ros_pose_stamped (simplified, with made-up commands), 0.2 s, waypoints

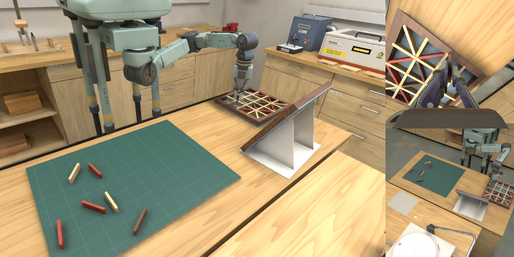R 496 361 85, 0 -1 -100, -78 -62 1, 7. Base. Camera 1146 -441 548, -65 53 -55, 61 79 4
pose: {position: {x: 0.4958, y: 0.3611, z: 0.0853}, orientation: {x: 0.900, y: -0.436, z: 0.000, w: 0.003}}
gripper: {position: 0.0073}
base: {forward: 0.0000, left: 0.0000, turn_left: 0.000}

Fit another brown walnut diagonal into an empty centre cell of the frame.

pose: {position: {x: 0.4920, y: 0.4160, z: 0.0843}, orientation: {x: 0.913, y: -0.408, z: -0.002, w: -0.002}}
gripper: {position: 0.0003}
base: {forward: -0.0001, left: 0.0000, turn_left: 0.000}
